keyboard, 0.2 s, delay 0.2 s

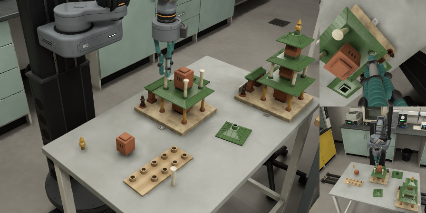R 26 661 1191, 1 100 0, -67 0 -74, 17. Camera 856, 0 57 82, 100 0 0

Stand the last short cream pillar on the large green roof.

> z13
